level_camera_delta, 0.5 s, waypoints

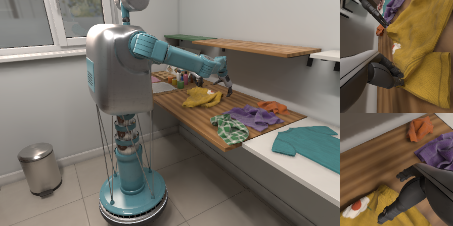R 338 453 1374, -25 75 61, 74 55 -38, 96, tips 15 -12 123, 21 105 124, 4 106 125. L 215 494 1607, 21 95 22, -74 0 67, 0, tips 15 -40 125, 22 -52 126, 7 -51 126. Base. Camera 1328, -1 41 91, 100 2 0

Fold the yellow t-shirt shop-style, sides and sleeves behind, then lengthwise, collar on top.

R496483479488485492500t500500500i500500500 L500500500t505459477i496527486m498514491 B500500500
